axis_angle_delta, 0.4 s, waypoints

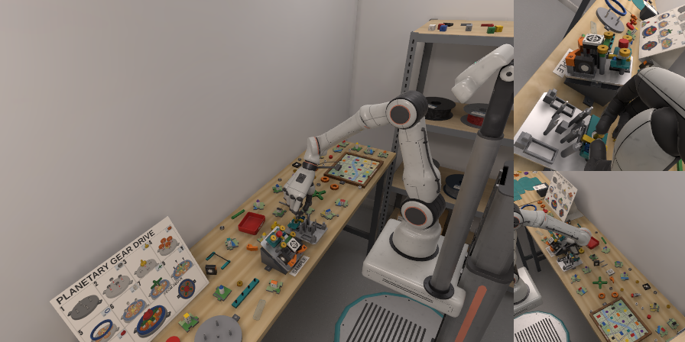R 495 79 81, 0 0 -100, 9 100 0, 1, tips 24 51 155, 26 83 157, 9 62 105, -14 59 91, -31 57 82. Base. Camera -60 1024 1004, 54 -65 -54, -80 -60 -8

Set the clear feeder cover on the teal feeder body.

position: 0.1 0.1 11.0; thumb: 0.0 0.0 0.0; index: 0.0 -0.1 0.0; middle: -0.1 0.0 0.1; ring: 0.0 -0.2 0.2; little: 0.2 -0.2 0.2
base: 0.0 0.0 0.0
